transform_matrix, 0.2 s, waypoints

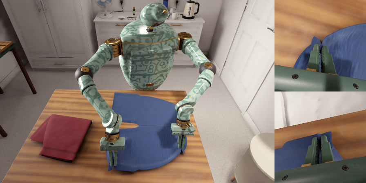R 707 -329 67, 52 -10 -85, -20 -98 -1, 7. L 673 32 42, 43 -11 -89, -20 -98 3, 6. Base. Camera 1145 -309 866, -75 16 -64, 21 98 0
right matrix: 0.831 -0.200 0.519 0.707 -0.176 -0.980 -0.096 -0.329 0.528 -0.011 -0.849 0.067; gripper: 0.007
left matrix: 0.879 -0.203 0.432 0.673 -0.170 -0.979 -0.115 0.032 0.446 0.027 -0.895 0.042; gripper: 0.006
base: 0.000 0.000 0.000

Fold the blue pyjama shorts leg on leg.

right matrix: 0.820 -0.192 0.539 0.696 -0.167 -0.981 -0.096 -0.326 0.547 -0.011 -0.837 0.096; gripper: 0.005
left matrix: 0.869 -0.196 0.455 0.666 -0.160 -0.980 -0.116 0.034 0.468 0.028 -0.883 0.057; gripper: 0.007
